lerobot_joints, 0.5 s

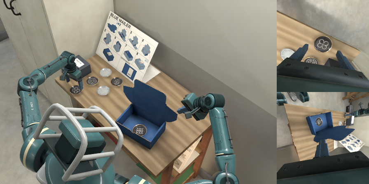R joints 99 53 -74 87 122 -85 47, 498 -187 294, 7 62 -78, 8 78 62, 0. L joints 101 53 -119 57 107 -77 -5, 544 481 58, 0 0 -100, 9 100 0, 94. Torso joints 302. Base. Camera -268 -408 1340, 56 32 -76, 49 -87 0
{"right_j1.pos": 99.4, "right_j2.pos": 52.5, "right_j3.pos": -74.3, "right_j4.pos": 87.2, "right_j5.pos": 122.3, "right_j6.pos": -85.4, "right_j7.pos": 47.0, "right_grip.pos": 0, "left_j1.pos": 101.2, "left_j2.pos": 52.9, "left_j3.pos": -119.0, "left_j4.pos": 57.1, "left_j5.pos": 107.1, "left_j6.pos": -77.0, "left_j7.pos": -4.6, "left_grip.pos": 86, "t1.pos": 302.4, "forward.pos": 0.0, "left.pos": 0.0, "turn_left.pos": 0.0}

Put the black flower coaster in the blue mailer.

{"right_j1.pos": 99.5, "right_j2.pos": 52.5, "right_j3.pos": -74.3, "right_j4.pos": 87.1, "right_j5.pos": 122.3, "right_j6.pos": -85.4, "right_j7.pos": 47.0, "right_grip.pos": 0, "left_j1.pos": 99.4, "left_j2.pos": 53.1, "left_j3.pos": -118.8, "left_j4.pos": 57.6, "left_j5.pos": 106.6, "left_j6.pos": -75.1, "left_j7.pos": -4.1, "left_grip.pos": 86, "t1.pos": 302.3, "forward.pos": 0.0, "left.pos": 0.0, "turn_left.pos": 0.0}
